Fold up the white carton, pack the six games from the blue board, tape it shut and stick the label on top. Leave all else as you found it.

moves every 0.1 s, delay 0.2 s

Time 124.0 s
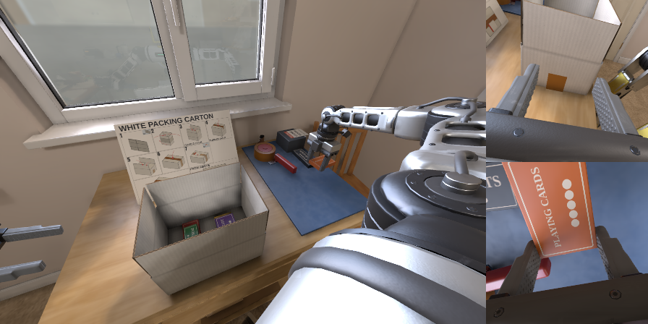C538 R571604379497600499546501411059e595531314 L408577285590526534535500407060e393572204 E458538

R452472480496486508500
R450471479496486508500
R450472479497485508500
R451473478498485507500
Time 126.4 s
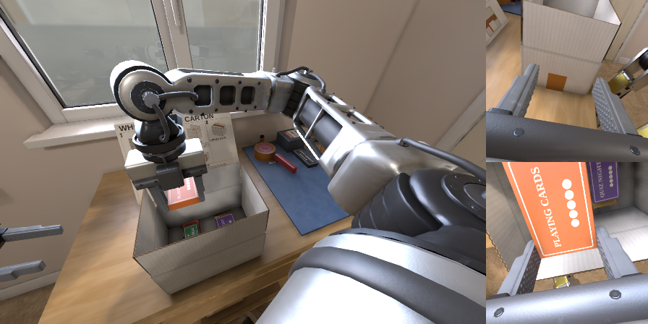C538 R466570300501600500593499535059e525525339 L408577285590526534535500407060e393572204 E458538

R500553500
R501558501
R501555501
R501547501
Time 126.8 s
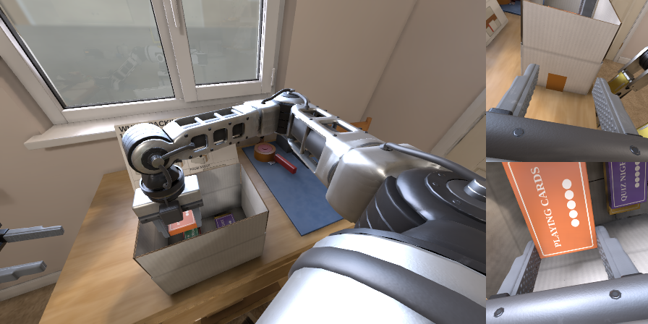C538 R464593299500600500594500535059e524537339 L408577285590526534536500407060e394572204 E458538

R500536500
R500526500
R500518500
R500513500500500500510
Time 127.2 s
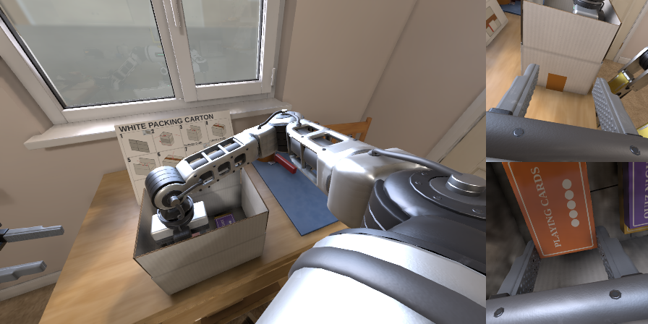C538 R464610299500600500594500535059e525546338 L408577285590526534536500407060e394572204 E458538

R500507500500500500509
R500500500
R500486500
R500471500e500483504
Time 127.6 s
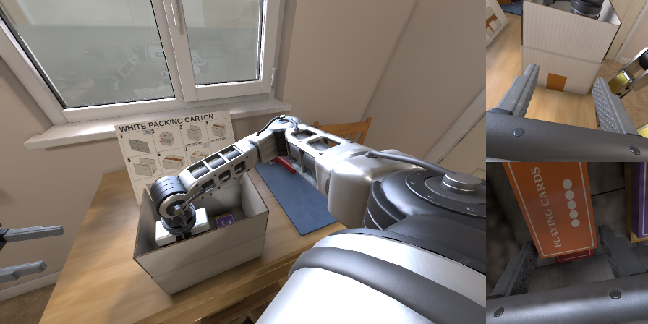C538 R464613299500600500594500535068e525548337 L408577285590526534536500407060e393572204 E458538

R500461500
R500455500
R500451500
R500449500
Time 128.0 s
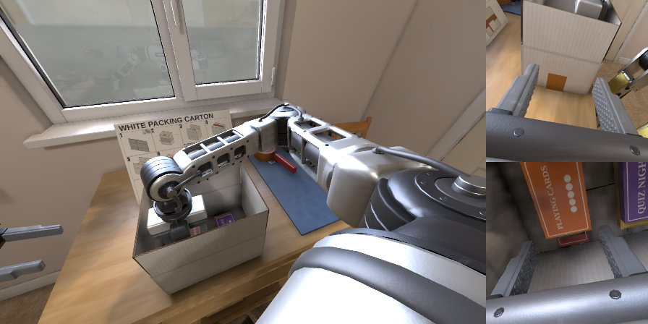C538 R464594299500600500594500535068e524538339 L408576285590526534535500407060e393572204 E458538

R501449500
R500450500
R500453500
R500459500
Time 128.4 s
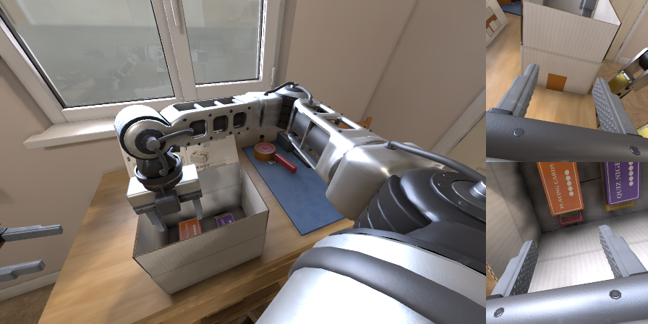C538 R464574299500600500594500535068e524528339 L408576285590526534535500407060e393572204 E458538

R500476500
R500492500
hold
hold
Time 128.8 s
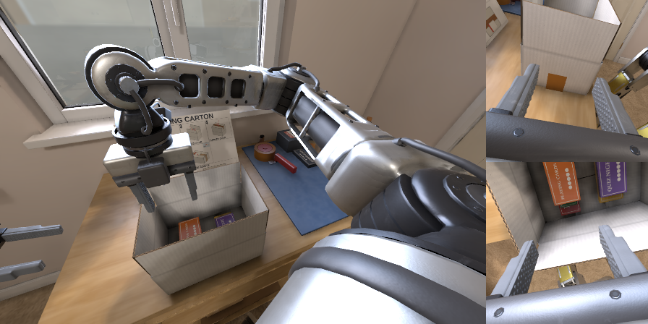C538 R464562299500600500594500535068e523522338 L408577285590526534536500407060e393572204 E458538

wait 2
B500500502
B500500508
B500500516
B500500525
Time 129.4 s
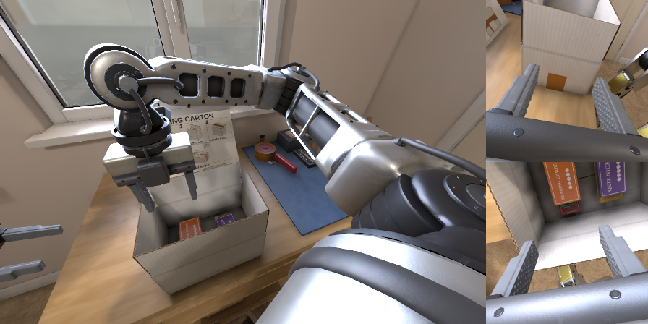C538 R464562299500600500594500535068e524522338 L408577285590526534536500407060e393572204 E458538

R499500500 L499500499 B500500533
B500500541
R499500499 B500500548
B500500554
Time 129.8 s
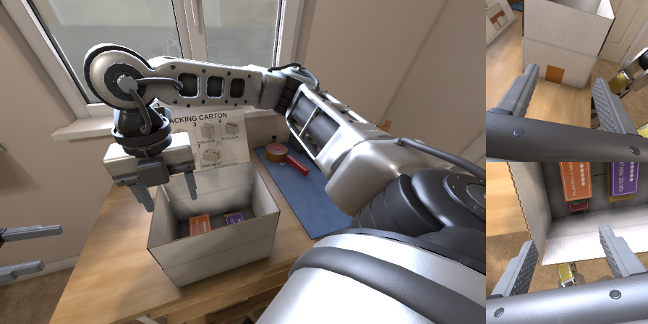C538 R464563299500600500594500535068e525522338 L408576285590526534536500407060e393571205 E458538

B500500560
B500500566
L500500499 B500500571
B500500575
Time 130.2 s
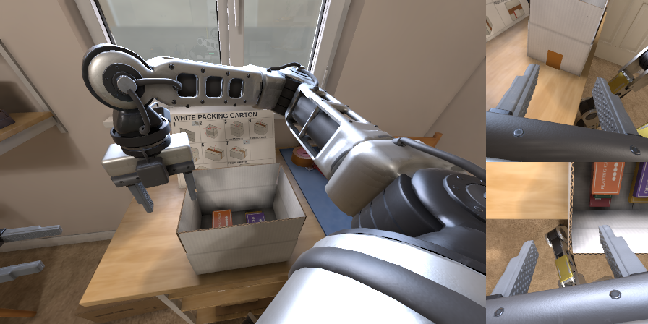C538 R464563299500600500594500535068e523522338 L408577285590526534536500407060e393571203 E458538

B500500577
B500500579
L500500500 B500500581
B500500582
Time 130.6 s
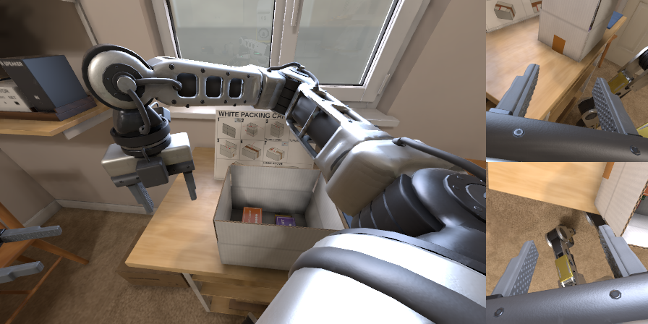C538 R464563299500600500594500535068e527522338 L408576285590526534536500407060e393572207 E458538

B500500581
B500500579
B500500577
B500500574
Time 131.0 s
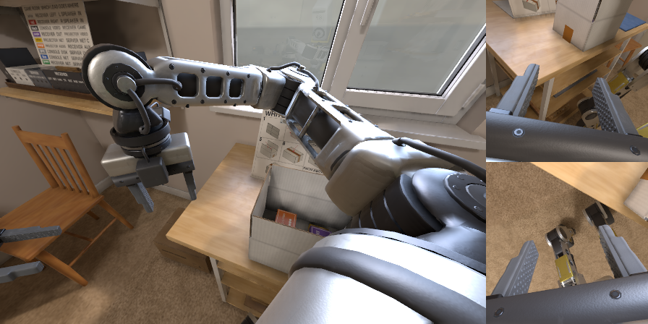C538 R464563299500600500594500535068e523522338 L408577285590526534536500407060e393572203 E458538

B500500570
B500500564
B500500559
B500500553
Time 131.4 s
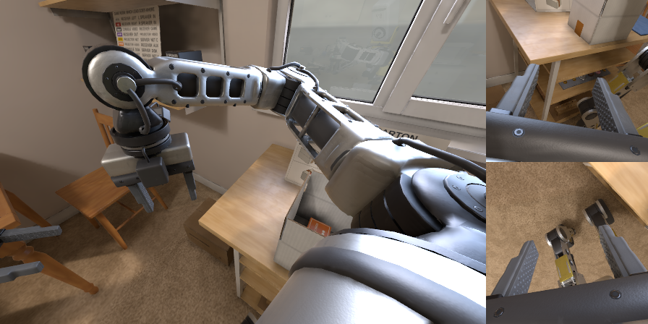C538 R464563299500600500594500535068e523522338 L408577285590526534536500407060e393572203 E458538

B500500546
L501500501 B500500539
B500500531
B500500523
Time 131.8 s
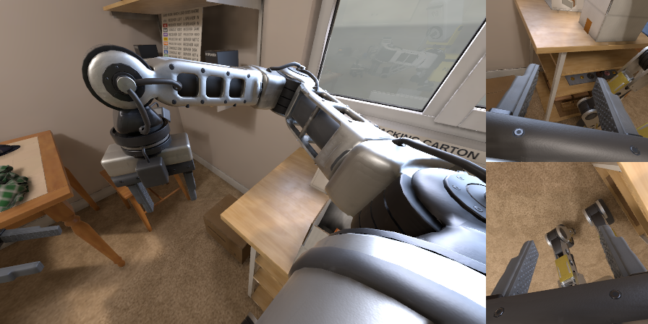C538 R464563299500600500594500535068e523522338 L408577285590526534536500407060e393572203 E458538

B500500514
R501500501 L500500501 B500500506
B494500501
B483500500
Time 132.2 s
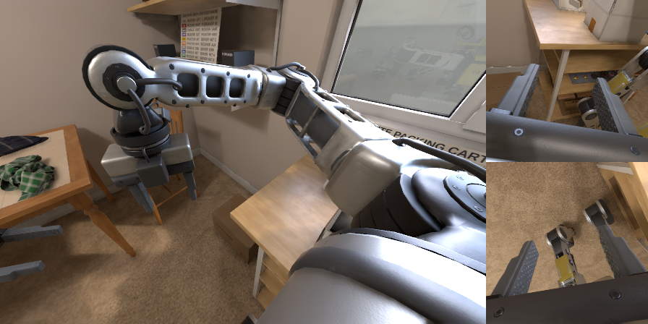C538 R464562299500600500594500535068e523522338 L408577285590526534536500407060e393572204 E458538

B470500500
B458500500
L501499499 B449500500
B443500501
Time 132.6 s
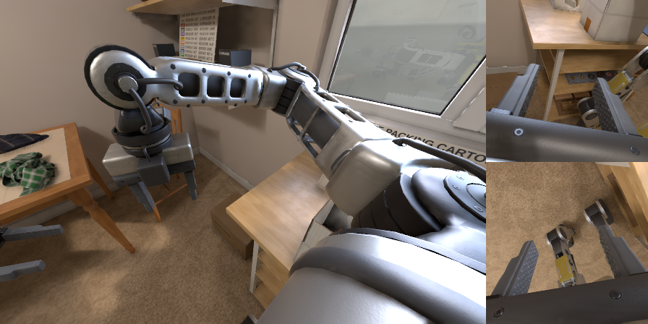C538 R464563299500600500594500535068e523522338 L408577285590526534535500406060e394571204 E458538

B439500501
B437500500
B439500500
B443500500
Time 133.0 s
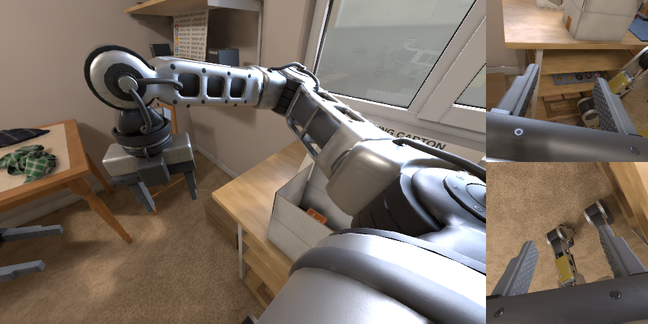C538 R464563299500600500594500535068e523522338 L408576285590526534535500407060e393572204 E458538

B450500500
B460500500
B471500500
R499501501 B484500500
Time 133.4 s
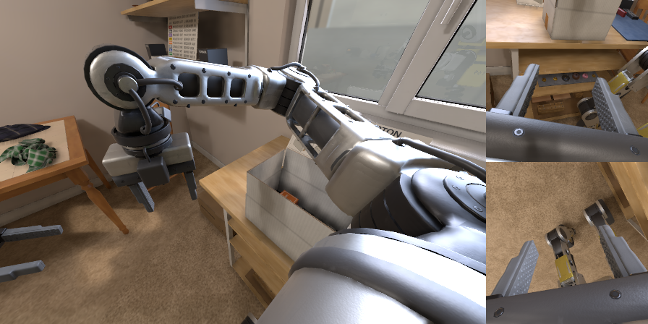C538 R464562299500600500594500535068e522522340 L408576285590526534536500407060e392572205 E458538

hold
hold
hold
hold
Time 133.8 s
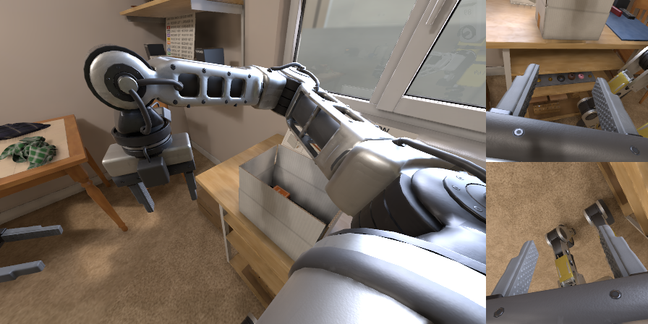C538 R464563299500600500594500535068e523522338 L408577285590526534536500407060e393572203 E458538

hold
hold
R506489494495499501500
R513476487490498502500
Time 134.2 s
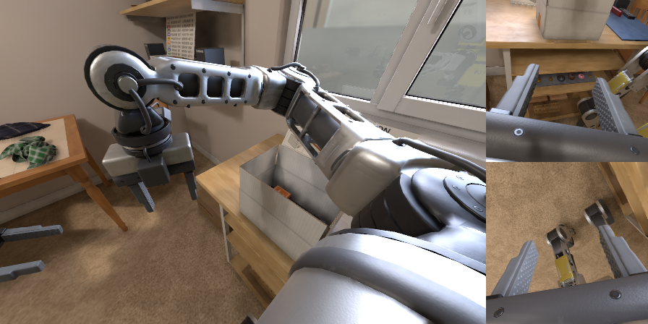C538 R465562299500600499593500535068e523522338 L408577285590526534536500407060e393572204 E458538

R518467483487498503500
R520462480485498503500
R522457477482497503500
R524453475480497504500
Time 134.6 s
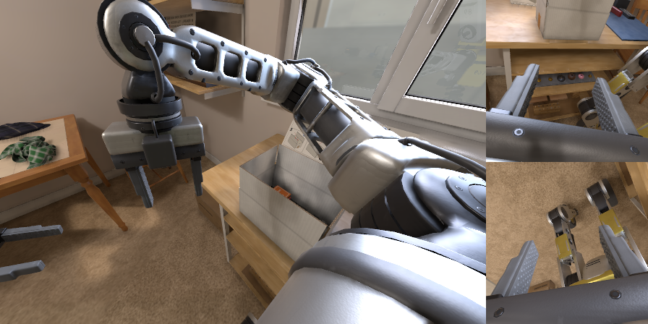C538 R471549292496598482592511537068e530520339 L408576285590526534536500407060e393572204 E458538

R527450474479497504500
R529449473478496504500
R530450472478496504500
R531453472477496504500
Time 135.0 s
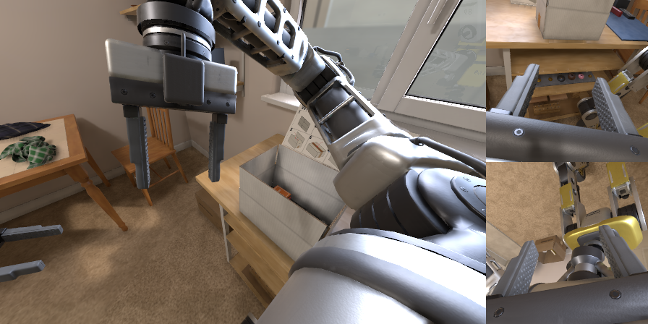C538 R485525279491586449589530535068e540518339 L408576285590526534536500407060e393572204 E458538

R533457473477496505500
R534461474478495505500
R537467475482492506500
R540472477486489509504
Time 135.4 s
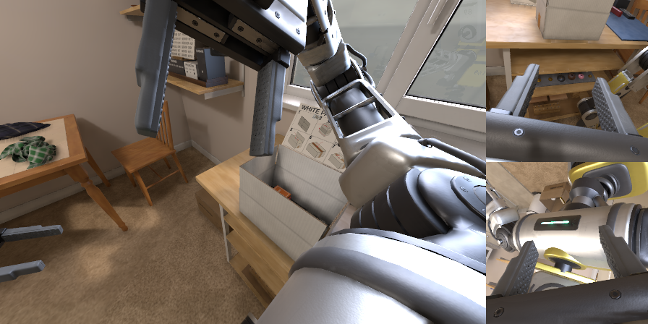C538 R499507268489564424583547529068e549519339 L408576285590526534536500407060e393572204 E458538

R546474479489486511500
R552476482490484512500
R557477484490484513500
R561479485490484513504e529508491
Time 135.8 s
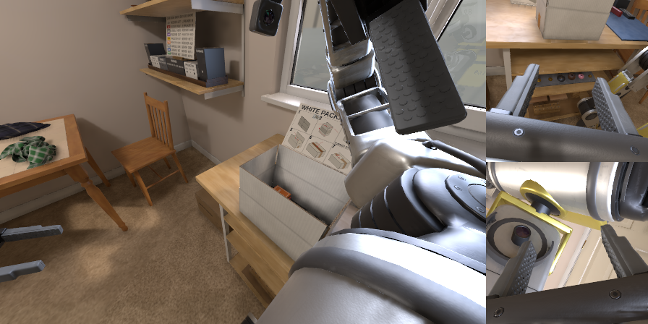C538 R520496259497550414567566536072e558522337 L408577285590526534536500407060e393572204 E458538

R564481486490483513500
R564483488490483513500
R562487490491484512500
R561492491492484512500
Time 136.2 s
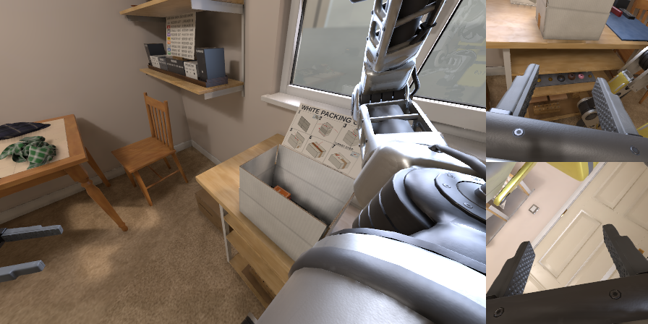C538 R548488253509538408543582538076e571526333 L408577285590526534536500407060e393572204 E458538

R559499493497484512500
R558507494503485512503
R558516496506485512500
R558523497508485512500
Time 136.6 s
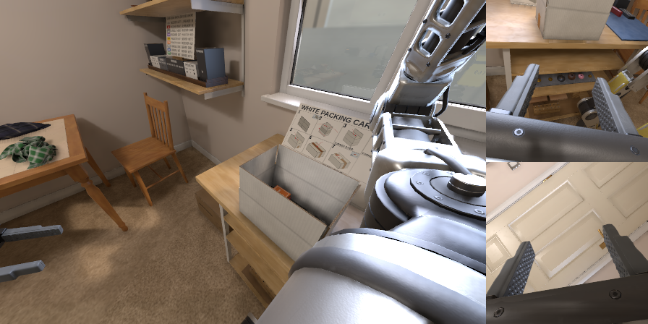C538 R570488250520539410521588542079e578530329 L408577285590526534536500407060e393572204 E458538

R557529498508485512500
R557535499508486512500
R556539501508486511500
R553541502508486511500
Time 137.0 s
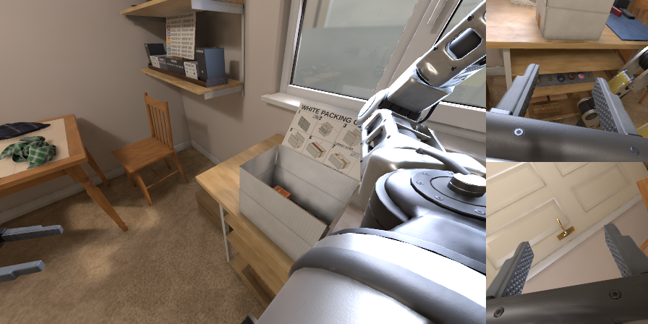C538 R595501249529554421495584555079e573531332 L408577285590526534536500407060e393572204 E458538

R550542503507486511500
R546542505507487511500
R541542508508489510500
R538541510510491509500
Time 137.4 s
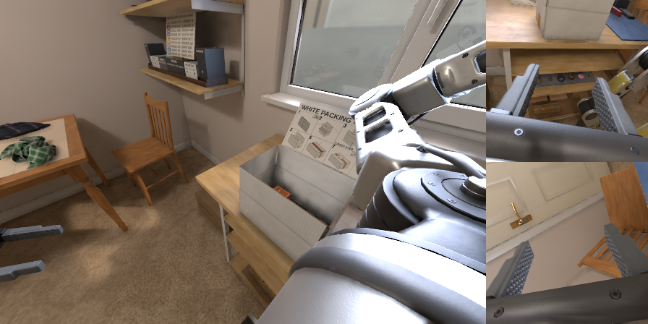C538 R617519250533567434470574560079e571529333 L408577285590526534535500407060e393572204 E458538

R535543511512493509500
R533546512513495509500
R532550514514496509500
R531553514514496509500
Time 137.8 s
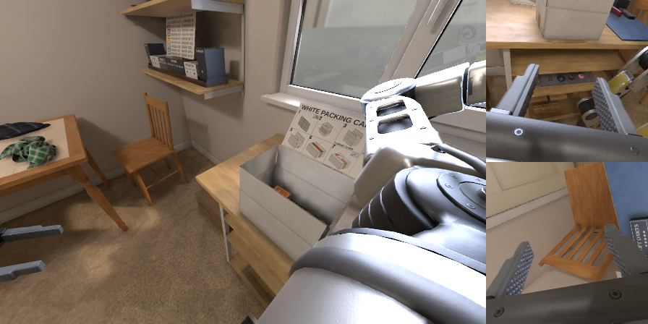C538 R634541255527583452453555569079e575526330 L408577285590526534536500407060e393572204 E458538

R531555514514496509500
R530555514514496509500
R528554514513496509500
R526553514513496508500
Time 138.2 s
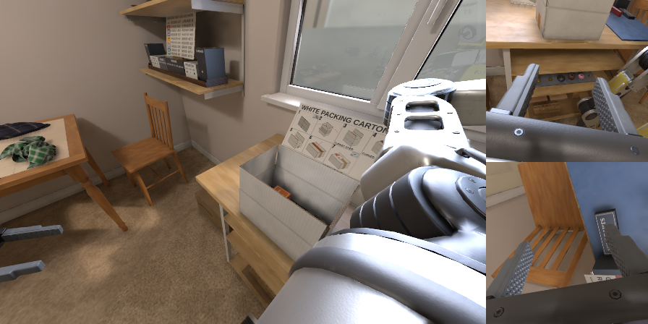C538 R646562260518594470444535575079e584525324 L408577285590526534535500407060e393572204 E458538

R524551514512496507500
R522548512511497507500
R520542511510497506500
R518536509509498505500
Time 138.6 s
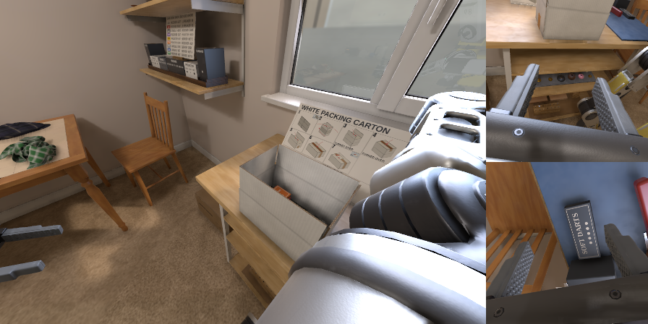C538 R658587266506599490436512576079e594530315 L408577285590526534535500407060e393572204 E458538

R514530508507498504500
R511523506505498503500
R506512503503499502500
R502503501
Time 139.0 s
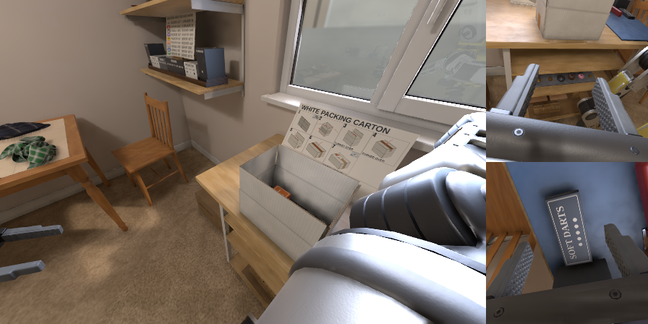C538 R663598269500600499434501575079e601535306 L408577285590526534536500407060e393572204 E458538

hold
hold
R514513510
R526527521500500499500
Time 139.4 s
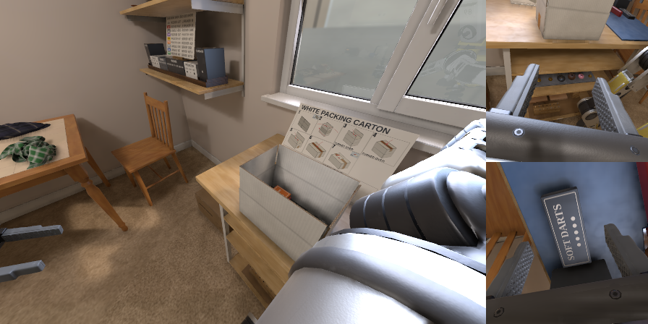C538 R664599270500600500434500575079e601536305 L408577285590526534536500407060e393572204 E458538

R528534523
R524534520
R514532512
R505528504
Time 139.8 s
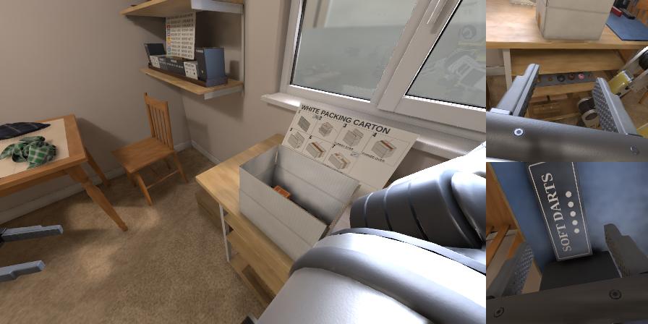C538 R674612278500600500434500575079e606542295 L408577285590526534535500407060e393572204 E458538

R501522501500499499500
R500516500
R500508500
hold
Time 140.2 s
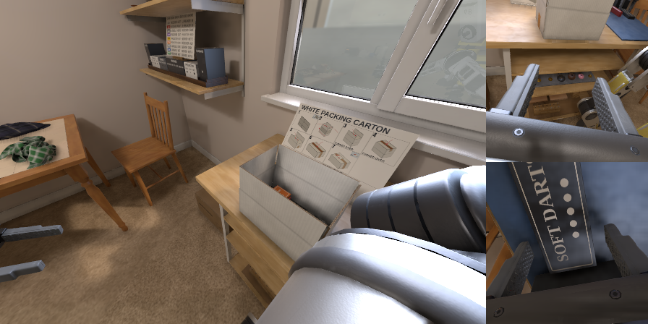C538 R676622280501600500433501574079e607547290 L408577285590526534536500407060e393572204 E458538

hold
R500500500500500500460
R501500500500500500460
R500500499500500500460
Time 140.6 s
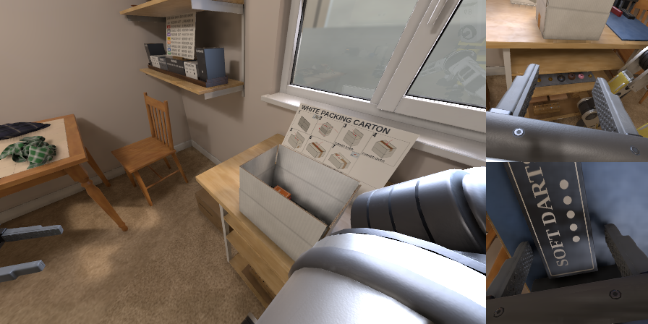C538 R676623280501600500433501574054e607547290 L408577285590526534536500407060e393572204 E458538

R500500499500500500490
R500498500500500500490
R500486500500500500490
R500473500
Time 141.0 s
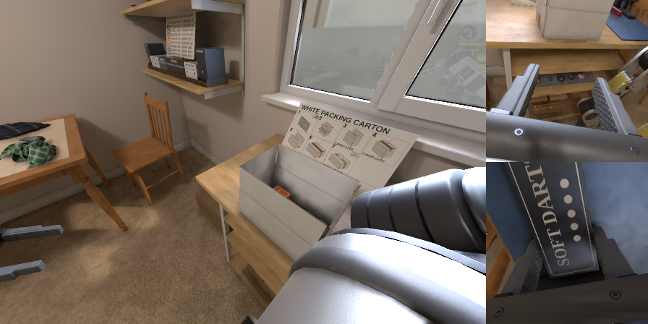C538 R676622279501600500433500574054e607547290 L408577285590526534536500407060e393572204 E458538

R500465500
R500465500
R500478500
R500493500
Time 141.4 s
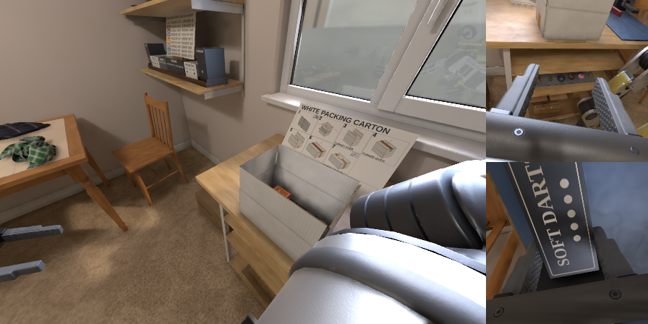C538 R676608280501600500433501574054e606541295 L408577285590526534536500407060e393572204 E458538

hold
R500500500
R498499501
R488494504
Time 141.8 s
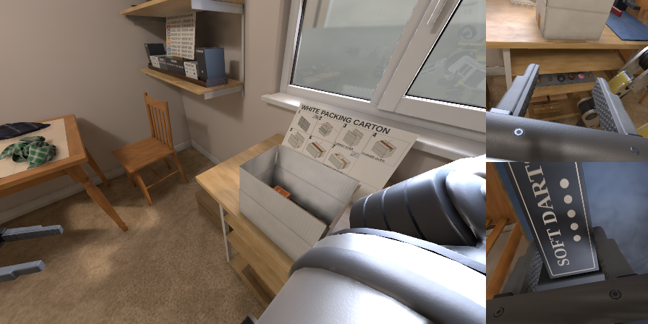C538 R676607279501600500433500574054e606540295 L408577285590526534536500407060e393572204 E458538

R477489509
R468483512
R462480513
R457478515
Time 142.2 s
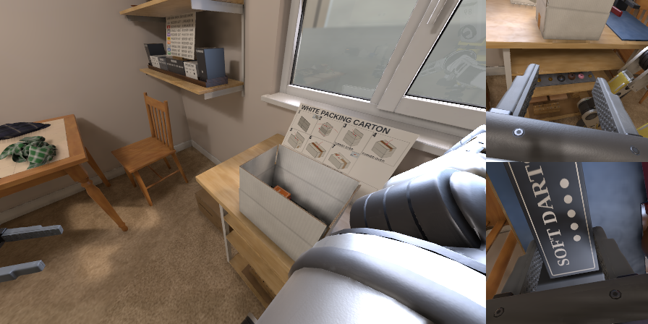C538 R665602283502600500433501574054e600535307 L408577285590526534536500407060e393572203 E458538

R454476517
R451474518
R448472519
R445471520
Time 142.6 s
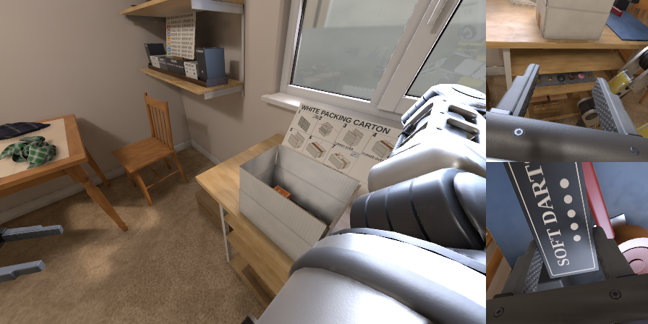C538 R645591291502600500433501574054e584523324 L408577285590526534536500407060e393572204 E458538

R443471521
R442471521
R441472521
R440473521500499502500
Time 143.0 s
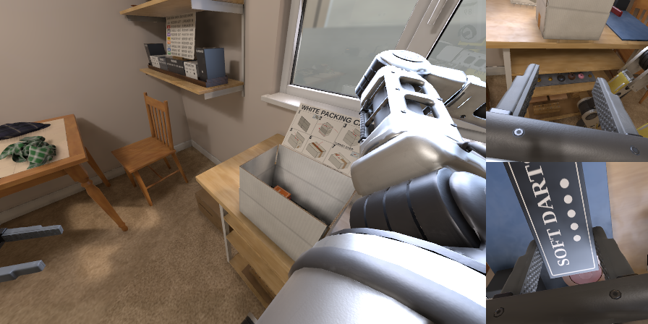C538 R623580299502600500433501574054e561513334 L408577285590526534536500407060e393572204 E458538

R440474521
R442477521
R443479521
R444482521
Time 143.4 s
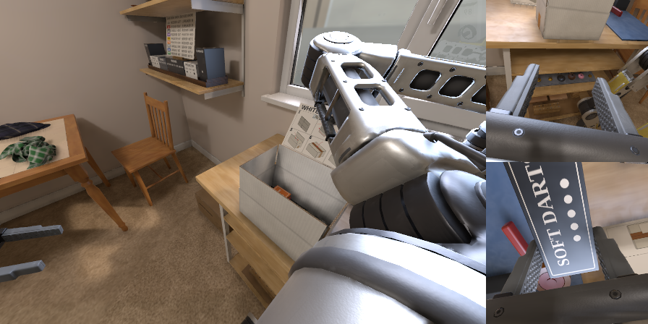C538 R597569308501600500432500574054e531508337 L408577285590526534536500407060e393572204 E458538

R446485520
R449490519
R451495518
R451502518e449516469
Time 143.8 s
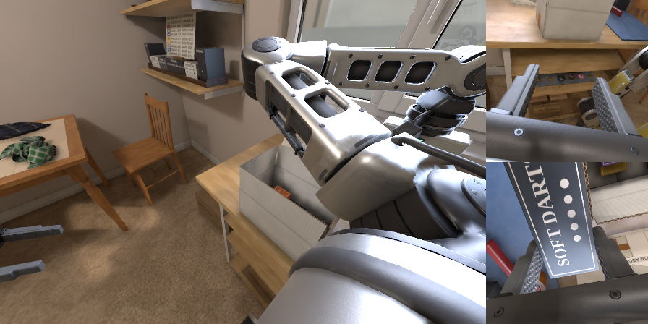C538 R574563317501600500432500574054e503512329 L408577285590526534535500407060e393572204 E458538

R451509518e452518465
R458517515
R468525512
R483535507
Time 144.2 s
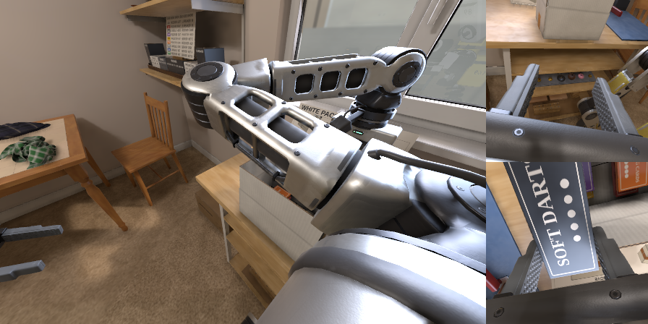C538 R552568325500600500432500574054e483521315 L408577285590526534535500407060e393572204 E458538

R494544502
R499553500
R500559500
R501555500
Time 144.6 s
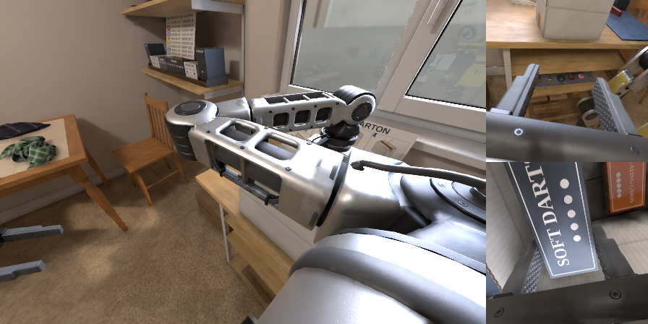C538 R549589326500600500433500574054e479534311 L408577285590526534536500407060e393572204 E458538

R501547500
R500536500
R500526500
R500518500
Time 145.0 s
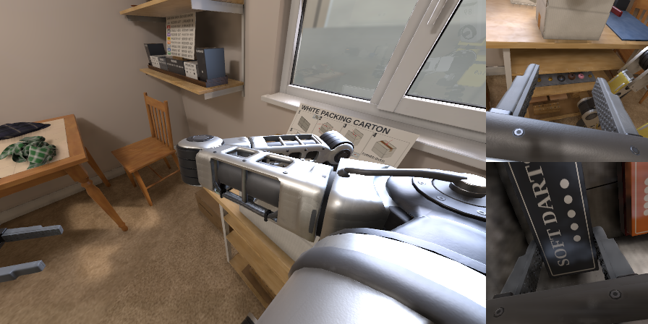C538 R549607326500600500433500574054e479547309 L408577285590526534536500407060e393572203 E458538

R500513500500500500510
R500507500500500500509
hold
hold
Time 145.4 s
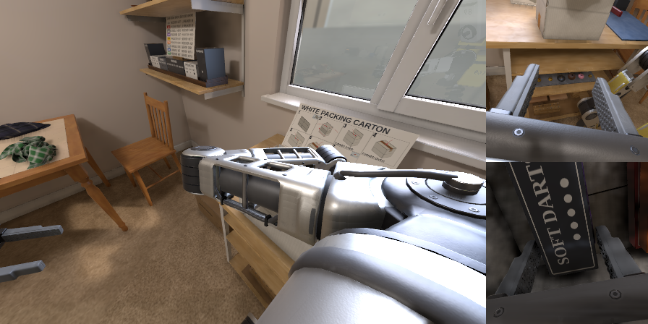C538 R549613326500600500433500574063e480550309 L408577285590526534536500407060e393572204 E458538

R500497500
R500485500
R500472500
R500461500
R500455500
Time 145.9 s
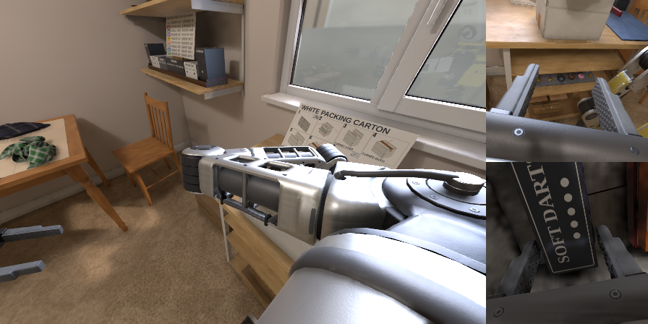C538 R549607326500600500432500574063e479546310 L408577285590526534536500407060e393572204 E458538

R499451500
R500448500
R500447500
R500449500
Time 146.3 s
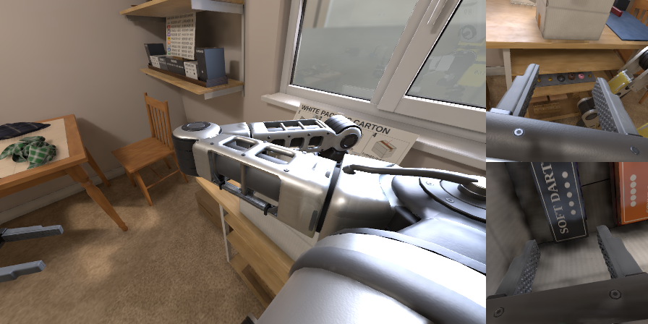C538 R549588326500600501432500574063e479533311 L408577285590526534535500407060e393572204 E458538

R500452500
R500458500
R500475500
hold
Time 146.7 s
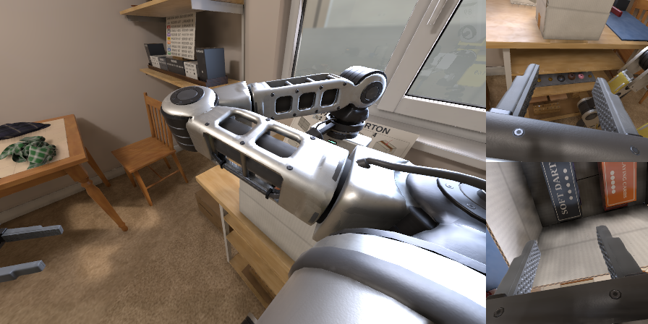C538 R549565326500600501433499574063e480521311 L408577285590526534535500407060e393572204 E458538

hold
hold
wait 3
R500500501
hold
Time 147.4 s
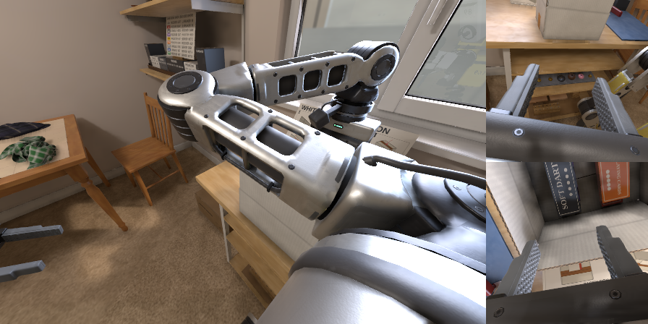C538 R549563326500600500433500574063e480520311 L408577285590526534536500407060e393572204 E458538

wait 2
R499499500499492502500
R498498500499483503500
R497497500499477505500
R497497500499473506500e505482501
